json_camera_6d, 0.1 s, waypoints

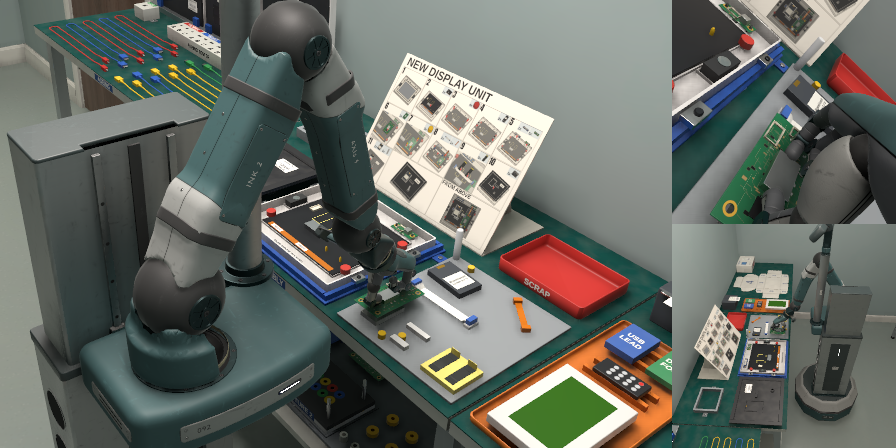R 92 133 1428, -8 82 57, 77 -31 56, 19, tips 17 23 107, 17 69 108, 6 44 68. Base. Camera 900, 4 -85 -53
{"arm": {"position": [0.092, 0.133, 1.428], "rotation": [-0.635, -0.487, 0.601, 0.769, -0.315, 0.557], "gripper": 0.019, "thumb": [0.017, 0.023, 0.107], "index": [0.017, 0.069, 0.108], "middle": [0.006, 0.044, 0.068]}, "base": [0.000, 0.000, 0.000]}

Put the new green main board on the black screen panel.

{"arm": {"position": [0.145, 0.117, 1.441], "rotation": [-0.635, -0.480, 0.606, 0.769, -0.314, 0.557], "gripper": 0.004, "thumb": [0.017, 0.026, 0.105], "index": [0.018, 0.062, 0.105], "middle": [0.006, 0.044, 0.064]}, "base": [0.000, 0.000, 0.000]}
